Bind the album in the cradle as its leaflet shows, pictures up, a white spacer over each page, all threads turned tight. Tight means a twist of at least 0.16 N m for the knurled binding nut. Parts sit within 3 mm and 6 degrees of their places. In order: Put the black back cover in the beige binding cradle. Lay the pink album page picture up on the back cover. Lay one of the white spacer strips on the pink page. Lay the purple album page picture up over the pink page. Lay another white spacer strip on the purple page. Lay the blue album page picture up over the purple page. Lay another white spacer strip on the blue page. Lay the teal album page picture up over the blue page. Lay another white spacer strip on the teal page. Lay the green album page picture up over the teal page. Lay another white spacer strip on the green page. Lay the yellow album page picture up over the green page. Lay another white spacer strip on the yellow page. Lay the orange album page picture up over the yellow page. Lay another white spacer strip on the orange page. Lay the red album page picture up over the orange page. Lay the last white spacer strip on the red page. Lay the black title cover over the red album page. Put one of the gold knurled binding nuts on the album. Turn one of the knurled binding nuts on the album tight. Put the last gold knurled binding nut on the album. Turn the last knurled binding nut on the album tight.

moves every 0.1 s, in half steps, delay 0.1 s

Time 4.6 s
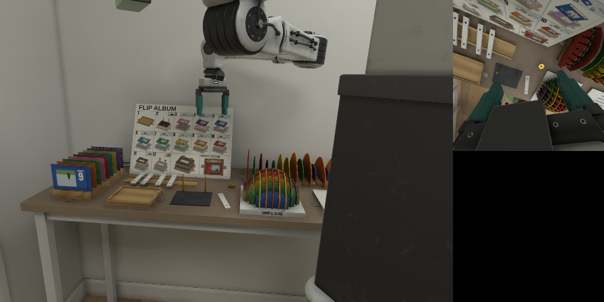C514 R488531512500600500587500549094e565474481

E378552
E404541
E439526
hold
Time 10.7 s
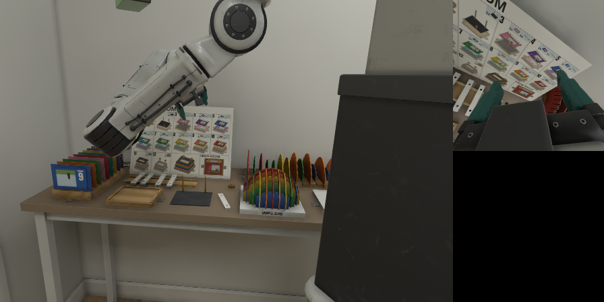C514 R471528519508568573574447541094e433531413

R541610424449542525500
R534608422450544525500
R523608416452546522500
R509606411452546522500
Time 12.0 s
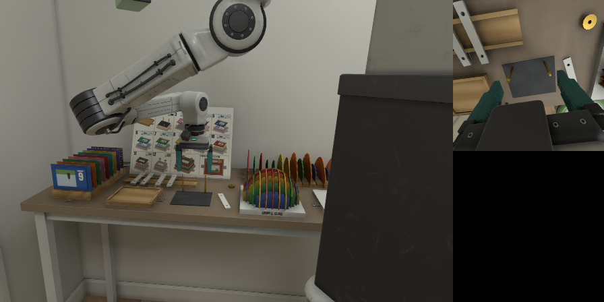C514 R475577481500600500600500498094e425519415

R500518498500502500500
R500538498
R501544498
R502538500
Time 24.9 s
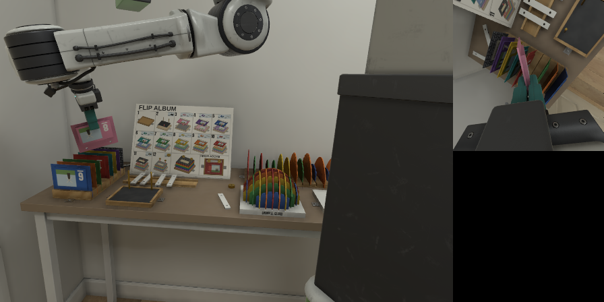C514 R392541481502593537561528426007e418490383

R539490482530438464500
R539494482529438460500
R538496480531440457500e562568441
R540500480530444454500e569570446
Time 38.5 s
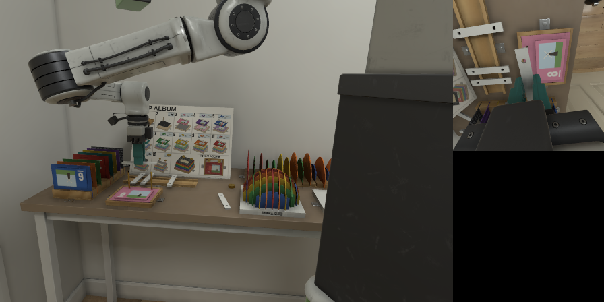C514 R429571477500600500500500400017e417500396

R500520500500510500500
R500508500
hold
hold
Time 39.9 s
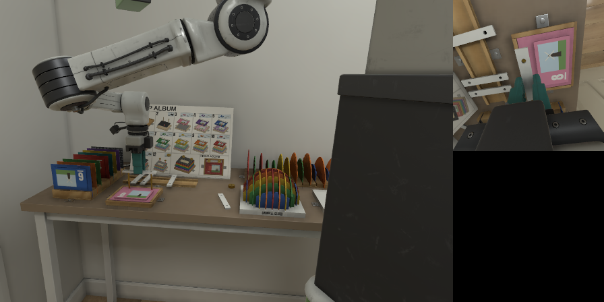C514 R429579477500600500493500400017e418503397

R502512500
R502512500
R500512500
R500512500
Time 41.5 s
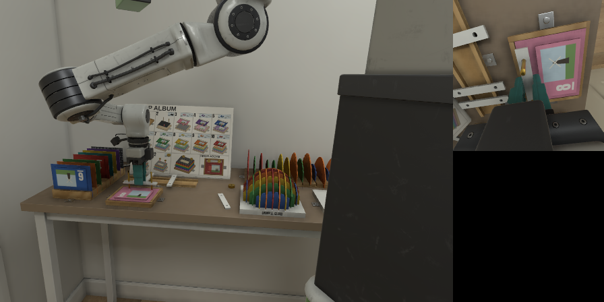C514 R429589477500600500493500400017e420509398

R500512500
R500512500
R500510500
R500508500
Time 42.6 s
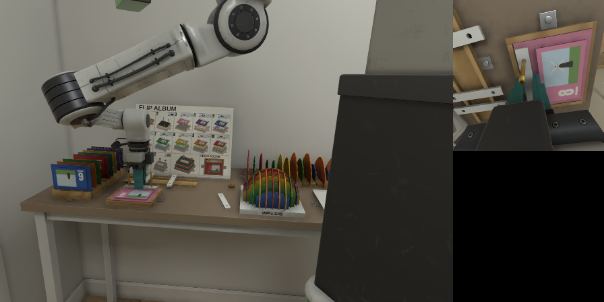C514 R429592477500600500493500400017e421511398

hold
hold
hold
R500494500
R500480500
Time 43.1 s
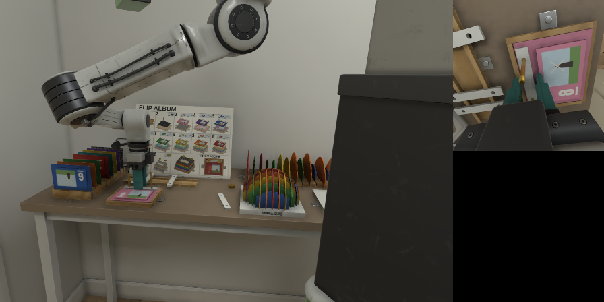C514 R429592477500600500493500400026e421511398

R500464500
R500446500
R500434498
R500430500
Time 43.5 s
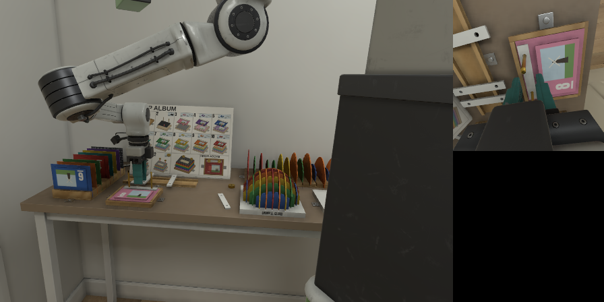C514 R429587477500600500494500400026e420507398

R500444500
R500470500
hold
R500498500
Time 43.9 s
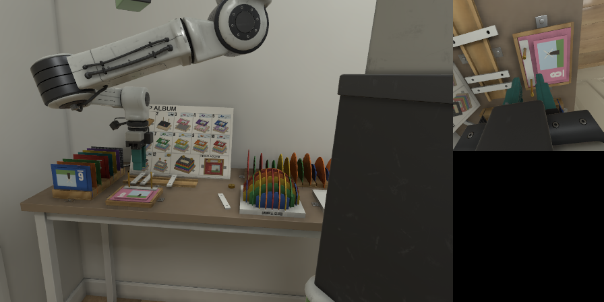C514 R429574477500600500493500400026e418502397

hold
R500498500500500500490
R497488503e495486503
R490474509
R471466526
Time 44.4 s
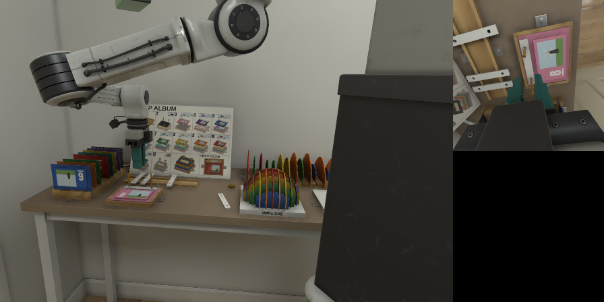C514 R428573478500600500494500400018e418501397

R450466541
R430470559
R414472571
R406474577
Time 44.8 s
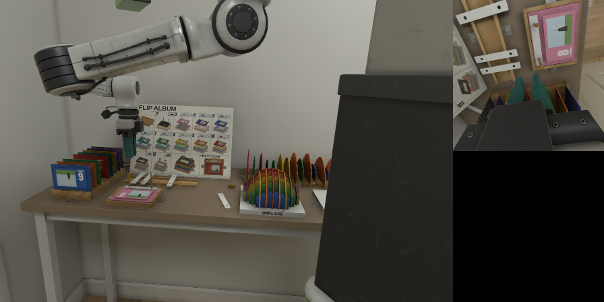C514 R417566487500600500494500400016e415497404

R404474579499500502500e497472587
R402476580e501470597
R402476578e507470603
R410482570500500500500
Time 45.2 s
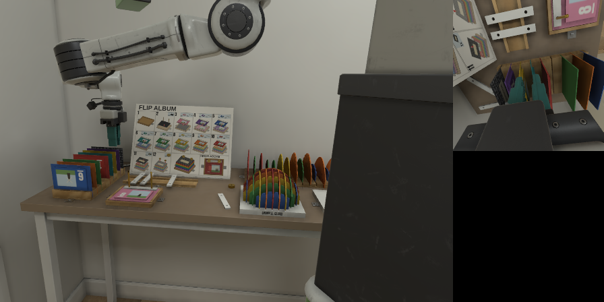C514 R396561504500600498494498400016e415491422

R422490560
R447506542499500502500
R469518524
R486518510
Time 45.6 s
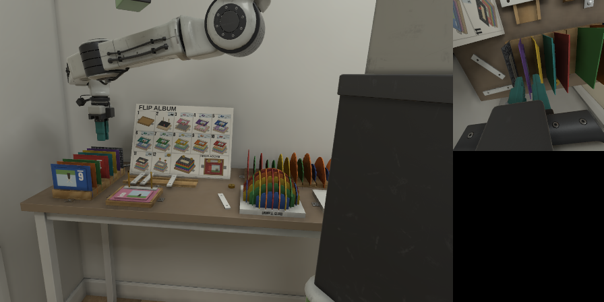C514 R383560514501600497494497400016e419489442

R494510501
hold
hold
hold
R500522500
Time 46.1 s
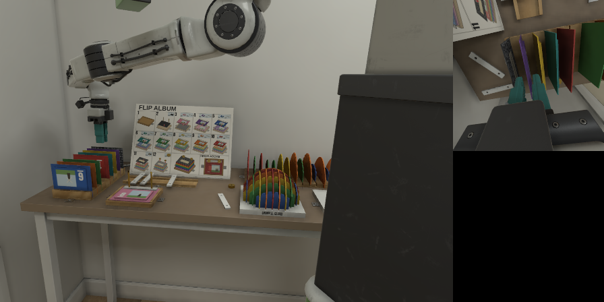C514 R381562515500600497494497400016e420490445

R500546500
R502556501
R500548500
R500538498
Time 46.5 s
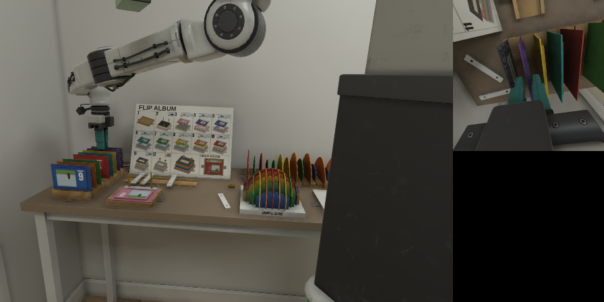C514 R381570515500600497493497400016e422494447

R500528500
hold
R502504500
hold
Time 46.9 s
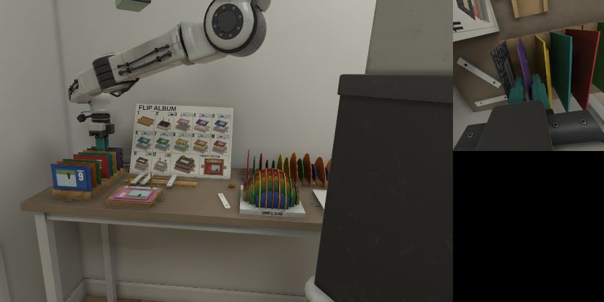C514 R381576515500600497494497400016e424497449

R500500498500500500484
hold
R500498500
hold
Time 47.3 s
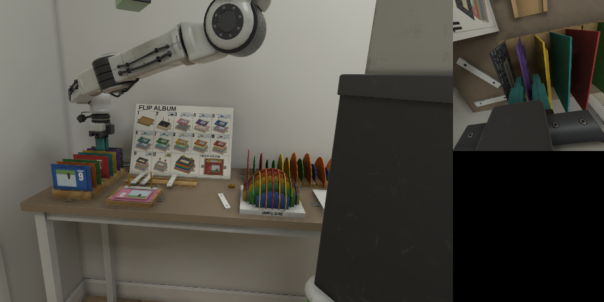C514 R381576515500600497494497400016e424497449

hold
hold
hold
hold
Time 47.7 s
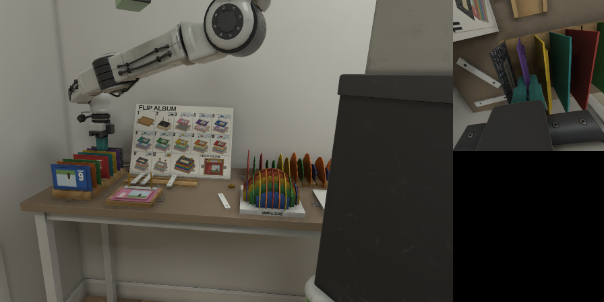C514 R381576515500600497493497400007e424497449

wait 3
R500490500
R500480500
R500464500
R500450502502500500500
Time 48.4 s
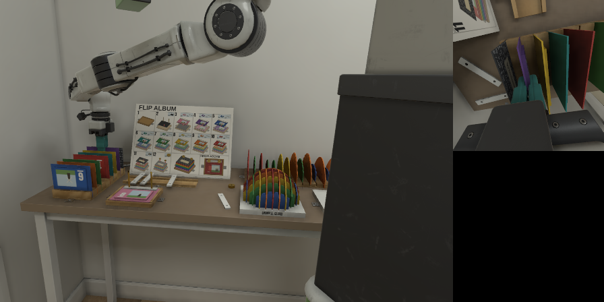C514 R381573515500600497493497400007e423496448

R502438501504500499500e482468476
R508432500508500500500e476466461
R519424493520500499500e466476422
R533414490532500496500e465486391
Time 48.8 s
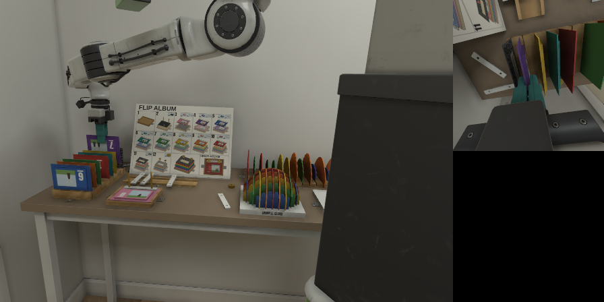C514 R383560515499600502493502400007e419490443

R540418480539480492500
R548430476542454486500
R548450470542436477500
R547464466538432470500e511550386
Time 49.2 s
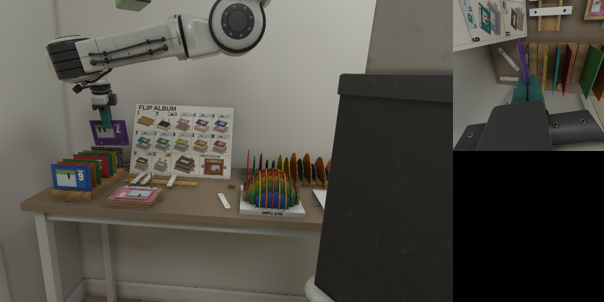C514 R391545511501596530515529405007e414490418

R544476462535432465500e523558393
R544484460533432459500e533566401
R541492459532432455500e547578406
R540498455531436451500e558584411
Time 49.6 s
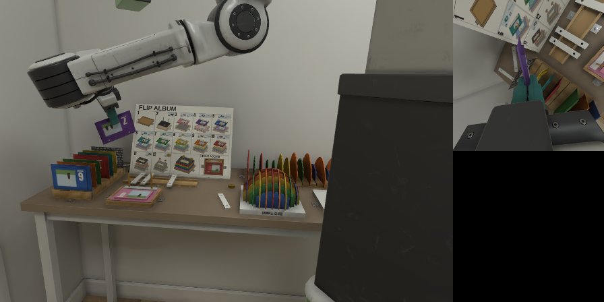C514 R400540503503584554565539435007e418502395

R540504453530440447500e571588419
R539510451527442444500
R539514449527444442500
R537518448526448438500
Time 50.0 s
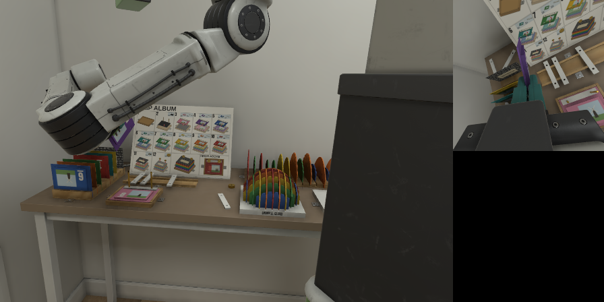C514 R409541493505569572596517478007e433520378

R536522446525452434500e618592459
R536526444524456432500e624584469
R535532442524458430500e631578480
R533536442523462428500e632568492
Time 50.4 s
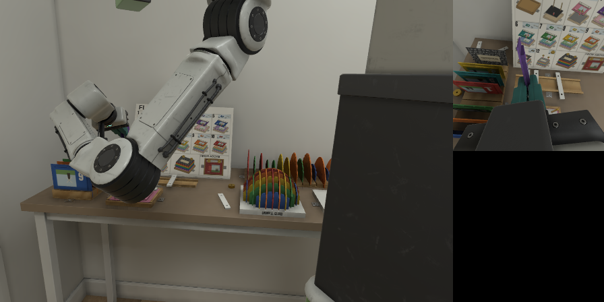C514 R416546481505551586595471512007e457539369

R533542442524468424500e627556504
R531546443524472422500e617542508
R529554443522476421500e602528506
R528560446522478421500e585518502
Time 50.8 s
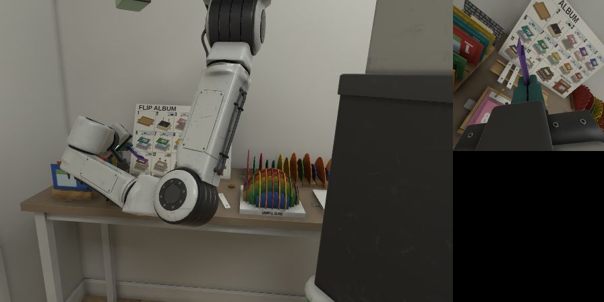C514 R423554470506531595561424522007e484552369

R525562453519484425500e564510501
R520560462517490434500e540502496
R512552474512494450500e514492482
R507544486505496464500e502492481
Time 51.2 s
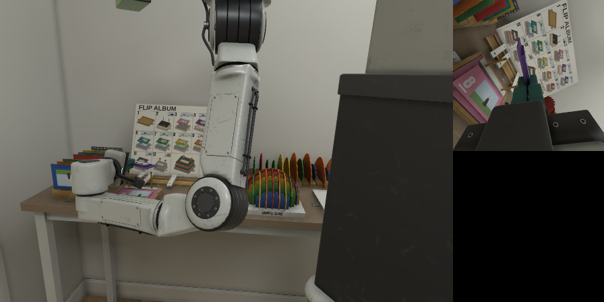C514 R427566461506514599514402513007e498554370

R503528495501498479500e498496490
hold
hold
hold
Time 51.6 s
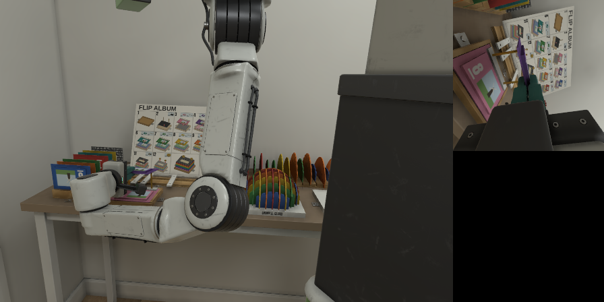C514 R427571460507512599501401512007e498553368

hold
R502504500
R502508500
R502510500
R500510500
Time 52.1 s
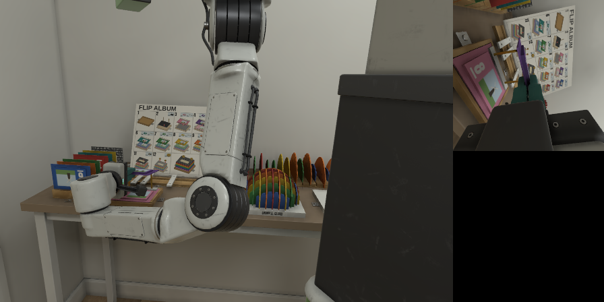C514 R428572460507512599501401512007e498553368

R500510500
R500512500
R500512500
R500512500
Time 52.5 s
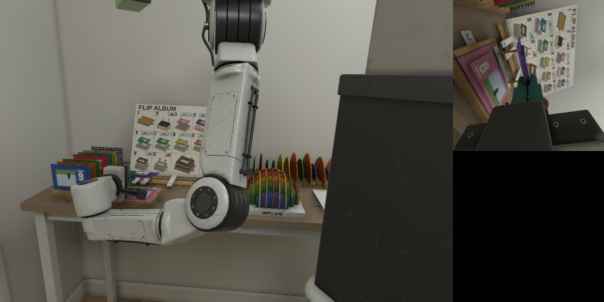C514 R428574460507512599501401512007e499554369

R500510500
R500510500
R500512500
R500512500
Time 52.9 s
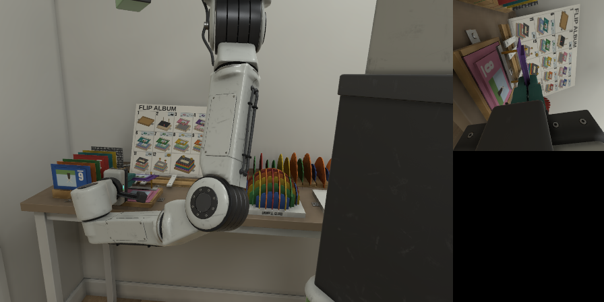C514 R428577460507512599501401512007e498554369

R500510500
R500510500
R500512500
R500512500
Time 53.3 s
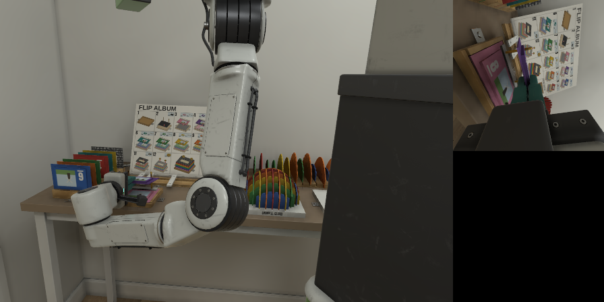C514 R428579460507512599501401512007e498554370

R500512500
R500512500
R502512500
R502510500
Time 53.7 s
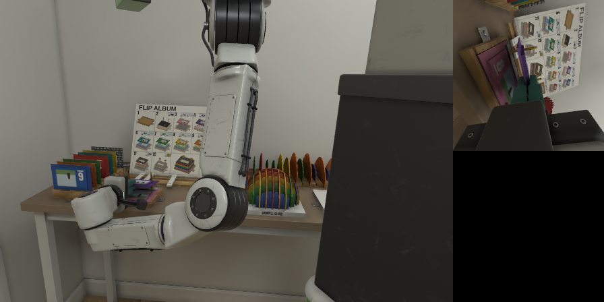C514 R428582460507512599501401512007e498555371

R500510500
R500512500
R500512500
R500510500
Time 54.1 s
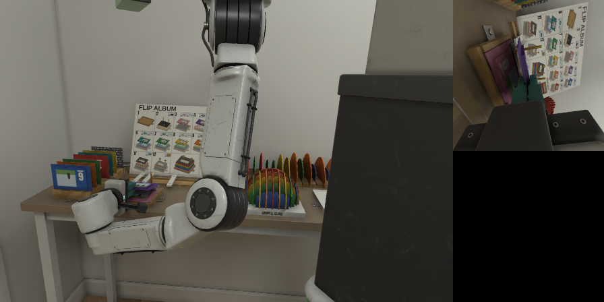C514 R428585460507512599501401512007e498555372

R500510500
R500512500
R500512500
R500508500
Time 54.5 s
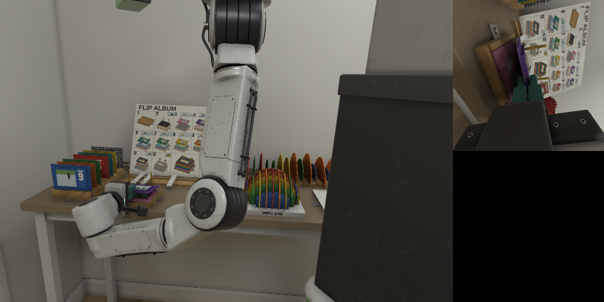C514 R428587460507512599501401512007e498556373

hold
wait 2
R500500500500500498510
R500500500500500500505
hold
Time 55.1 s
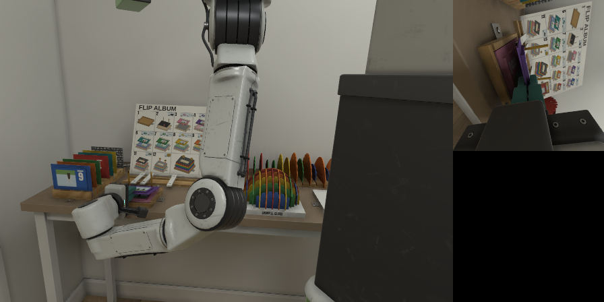C514 R428588460507512599501401512007e498556373

hold
hold
R501500496
R499500488
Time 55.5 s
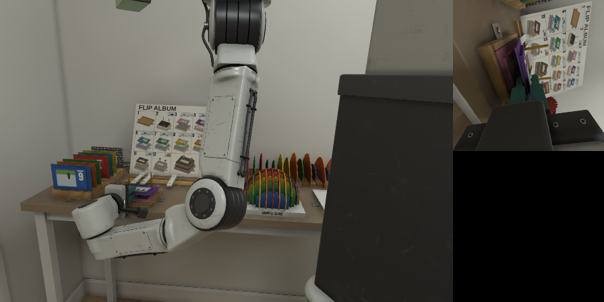C514 R428588460507512599501401512012e498556373

R498500476
R498498467
R497498464
R497500462
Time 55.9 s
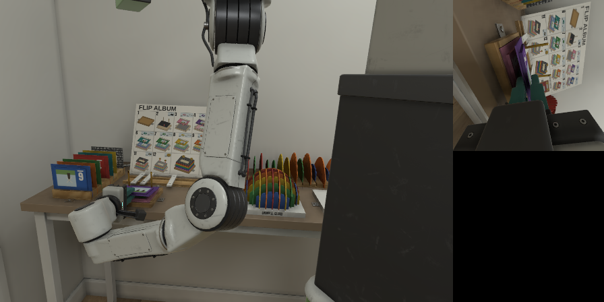C514 R428588455507512599501401512012e498555372

R497500472
hold
R500500498
hold
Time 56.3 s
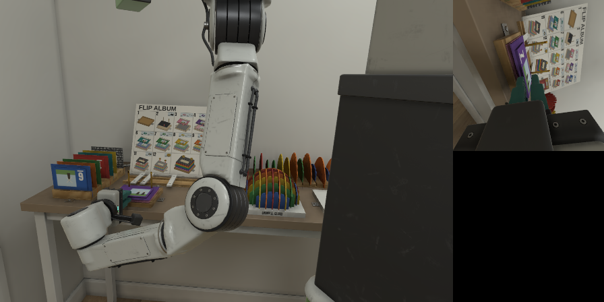C514 R427588450507512599501401512012e498554369

hold
R498484499499500506514
R496466501499502515500
R492454518493504529500
R490452542483506541500
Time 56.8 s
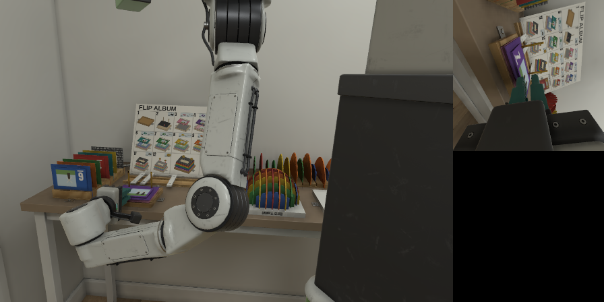C514 R426585450507513599506401512012e499554368

R494456565471512548500
R497462581460516553500
R506470589454520555500
R514476589453522553500
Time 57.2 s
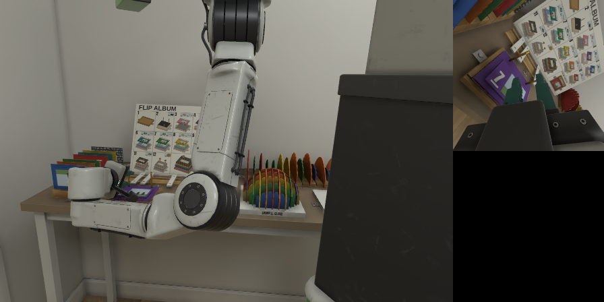C514 R425576462507534594539413529026e492551365

R523484585452526547500
R530490579451530543500
R534496572452532539500e375468553
R537500565455532534500e387472577
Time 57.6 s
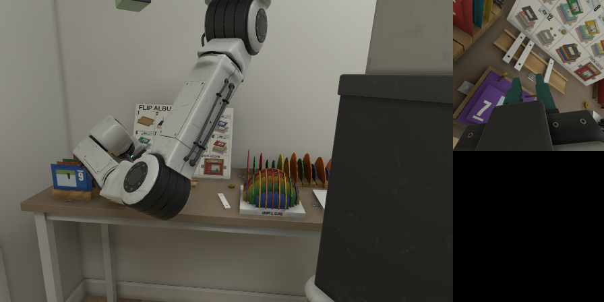C514 R429572480506566575572445543026e468544366

R542506560454534530500e389466593
R547510558453536528500e392460611
R553516555453540526500e408462630
R558526552449544521500e423460647
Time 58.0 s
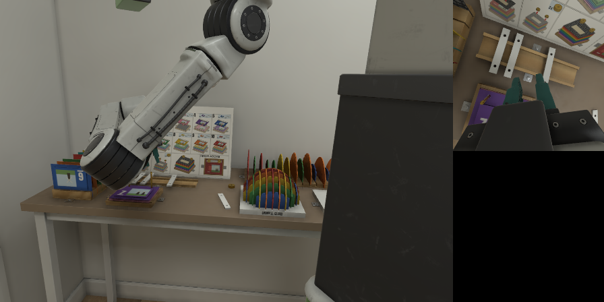C514 R438573493504588547591477535026e444537384

R558536543449544517500e436450648
R551544531456540513500e456452632
R537546518465532509500
R522544507476522504500
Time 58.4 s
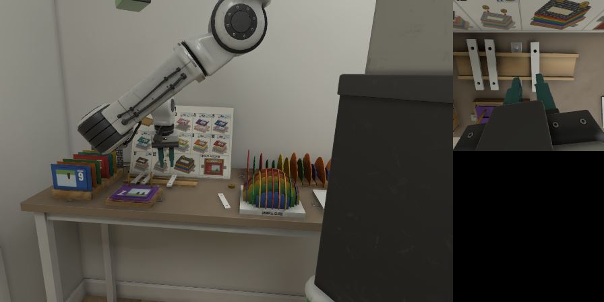C514 R448579501501599516599496513026e431527413

R511532501486514501500
R504514499494506499500
hold
R500500500500500500500
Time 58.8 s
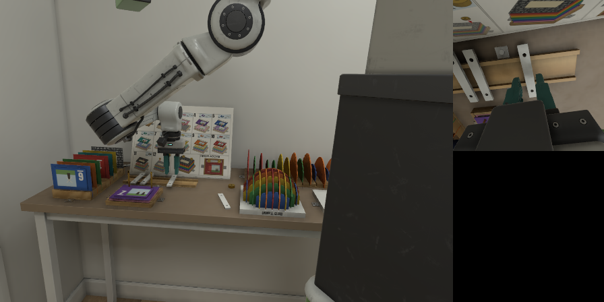C514 R452587503500600500600500499026e431526423

hold
R500502500
R500518500
R500536500
R502538500
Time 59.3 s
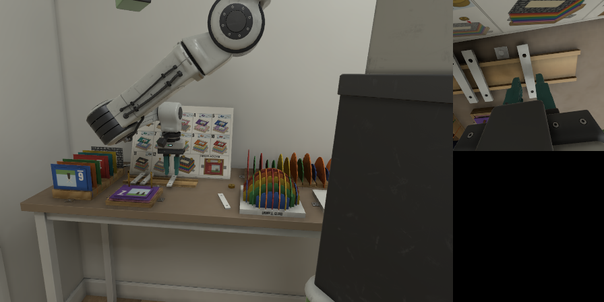C514 R452589503500600500600500499026e431527423

R500526500
R500512500
R500504500
hold
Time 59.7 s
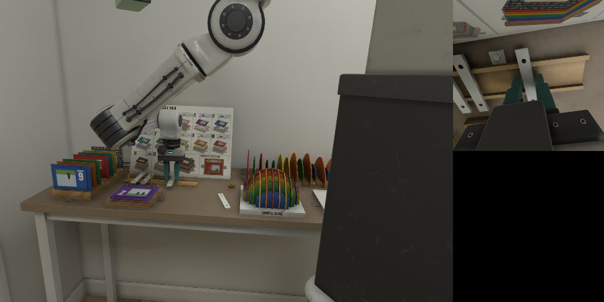C514 R452595503500600500600500499026e433529422

R500500500500500500484
hold
hold
hold
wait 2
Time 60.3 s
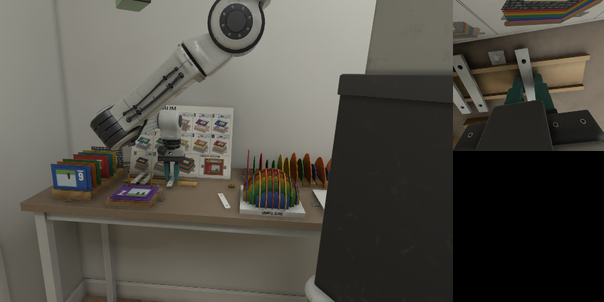C514 R452595503500600500600500499018e433529422

hold
R500498500500500500493
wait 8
R500492500
R500484500
R500474500
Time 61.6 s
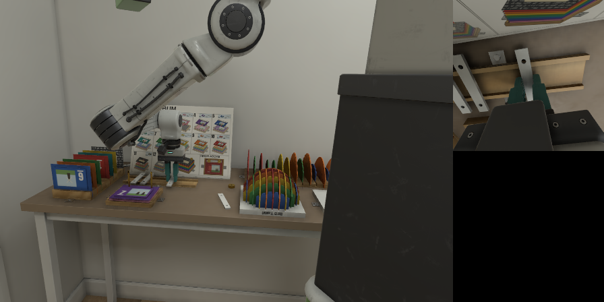C514 R452594503500600500600500499017e433529422

R500468500
R497462497500512500500
R494458491500526500500e476468496
R483452480500544500500
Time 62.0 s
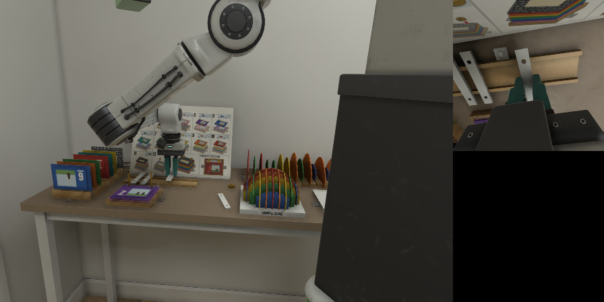C514 R451589503500600500600500498017e431526422

R471450468500558500500
R458452455500572500500
R452458446498584500500
R448462441498588500500
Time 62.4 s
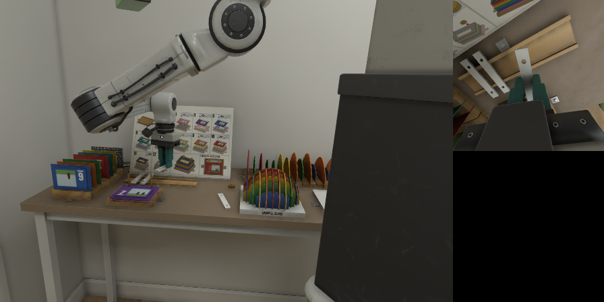C514 R446578497500600501590500457017e424517416

R449466443500588500500
R450472447500588498500
R455480449500588498500e482444451
R465494457500578500500
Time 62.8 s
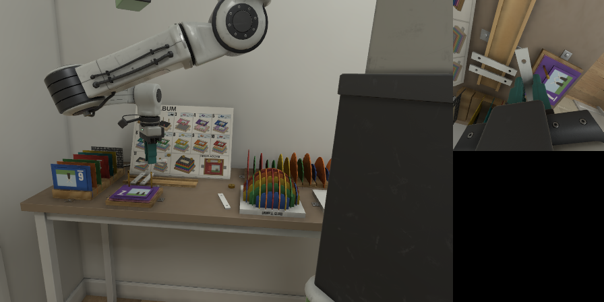C514 R435571485500600500547500412017e419505404

R473508467500566500500
R485522481500548500500
R492528492500532500500
R497520497500516500500
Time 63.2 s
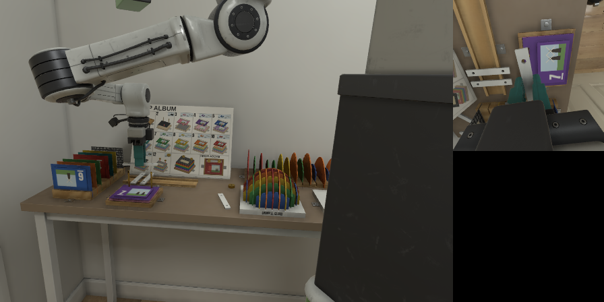C514 R429572478500600500501500400017e417499397

hold
hold
R500500500500500502500
hold
